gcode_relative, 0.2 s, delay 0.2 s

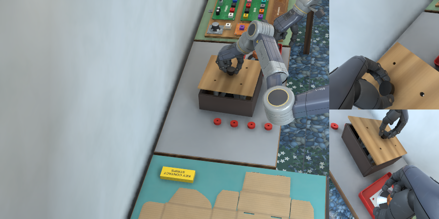R 356 -267 136, 1 -1 -100, 93 36 0, 22, tips 15 21 124, 15 73 126, 6 43 74, -10 40 66, -21 39 60. L 545 -115 130, 0 -2 -100, -94 35 -1, 24, tips 16 -27 124, 24 -66 125, 7 -66 125, -11 -43 56, -22 -42 51. Base. Camera 424 1342 1288, 19 -71 -67, -98 -17 -10

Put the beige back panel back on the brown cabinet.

T1 G91 G1 X0.0 Y0.0 Z0.0 A0.0 B0.0 C0.0 S22.2
T2 G91 G1 X0.0 Y1.1 Z-4.3 A0.0 B0.3 C0.0 S9.3
